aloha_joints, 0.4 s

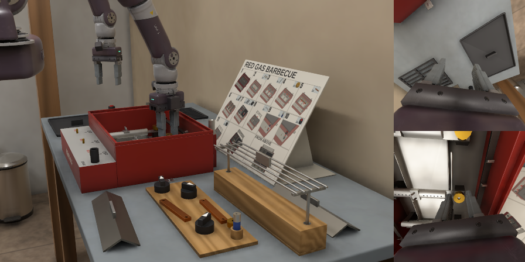R joints -24 63 28 60 -1 30 101, 489 -3 71, 0 -1 -100, 97 24 0, 33. L joints 30 35 32 90 0 24 21, 399 381 178, -1 -1 -100, -77 64 0, 64. Torso joints 853. Base. Camera 67 -1245 439, 37 89 -27, 92 -39 -2
[0.516, 0.604, 0.562, 1.565, 0.004, 0.418, 0.363, 0.68, -0.412, 1.095, 0.482, 1.041, -0.017, 0.520, 1.758, 0.35, 0.853, 0.000, 0.000, 0.000]

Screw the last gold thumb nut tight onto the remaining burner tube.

[0.517, 0.603, 0.563, 1.567, 0.004, 0.417, 0.362, 0.68, -0.411, 1.059, 0.487, 1.067, -0.012, 0.529, 1.759, 0.35, 0.853, 0.000, 0.000, 0.000]
